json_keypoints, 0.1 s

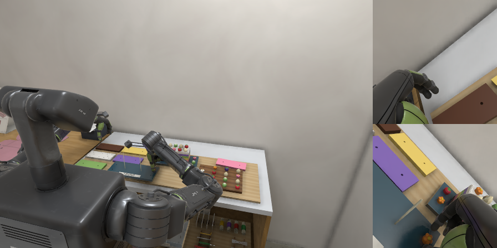R 534 -26 901, -1 0 -100, 97 25 -1, 13, tips 15 27 125, 15 66 126, 7 43 74, -10 40 66, -22 39 59. L 686 324 944, 0 0 -100, -100 1 0, 69, tips 15 -5 124, 24 -88 125, 6 -89 125, -10 -40 66, -21 -39 60. Base. Camera -303 -392 1536, 88 22 -42, 24 -97 1
{"right": {"points": [534.7, -26.0, 1020.7, 518.1, -30.2, 900.8, 549.7, -21.9, 900.6], "thumb": [15.1, 27.1, 124.8], "index": [14.8, 66.0, 125.9], "middle": [6.5, 43.5, 74.0], "ring": [-9.7, 40.1, 65.7], "little": [-21.7, 39.2, 59.3]}, "left": {"points": [686.1, 324.0, 1064.1, 641.5, 324.5, 944.3, 730.0, 323.5, 944.0], "thumb": [14.9, -5.0, 124.4], "index": [23.7, -88.4, 125.4], "middle": [5.8, -88.8, 125.3], "ring": [-10.1, -40.2, 66.0], "little": [-21.3, -38.8, 59.7]}, "base": [0.0, 0.0, 0.000]}

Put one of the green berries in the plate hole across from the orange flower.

{"right": {"points": [533.7, -34.9, 1038.6, 517.3, -39.0, 918.7, 548.7, -30.7, 918.5], "thumb": [14.9, 26.5, 124.8], "index": [14.9, 66.4, 125.9], "middle": [6.4, 43.6, 74.2], "ring": [-9.7, 40.5, 65.4], "little": [-21.5, 39.2, 59.4]}, "left": {"points": [686.0, 324.1, 1064.1, 641.1, 324.8, 944.3, 730.2, 323.7, 944.0], "thumb": [15.1, -4.5, 124.4], "index": [23.7, -89.1, 125.3], "middle": [5.8, -88.7, 125.3], "ring": [-10.2, -40.6, 66.1], "little": [-20.6, -38.8, 59.7]}, "base": [0.0, -0.1, 0.000]}
